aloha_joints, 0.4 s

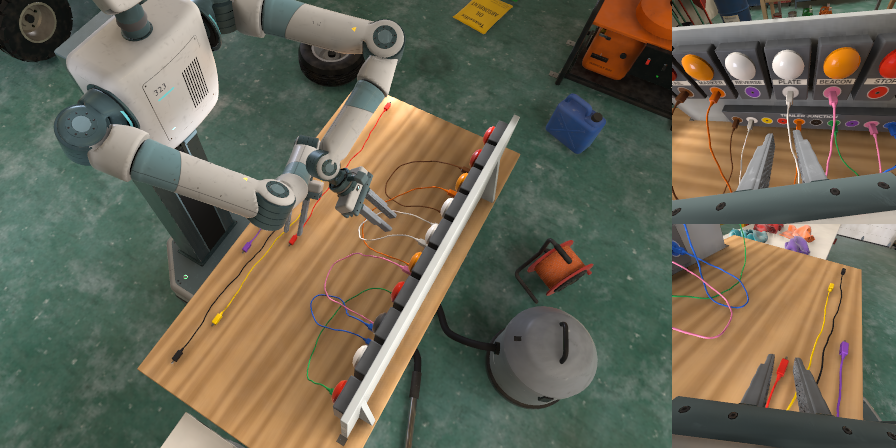R joints 69 -14 -124 87 -106 107 8, 407 -2 53, 19 -68 -70, -96 -26 0, 32. L joints 87 21 -113 112 -146 86 -64, 677 92 224, 70 15 -70, 21 -98 0, 32. Torso joints 875. Base. Camera 911 -521 1446, -26 38 -89, 85 53 -2
[1.515, 0.369, -1.970, 1.951, -2.550, 1.497, -1.121, 0.25, 1.197, -0.253, -2.169, 1.525, -1.853, 1.872, 0.140, 0.25, 0.875, 0.000, 0.000, 0.000]

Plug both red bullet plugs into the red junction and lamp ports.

[1.455, 0.531, -2.004, 2.092, -2.584, 1.658, -0.932, 0.25, 1.197, -0.252, -2.169, 1.525, -1.853, 1.872, 0.140, 0.25, 0.875, 0.000, 0.000, 0.000]
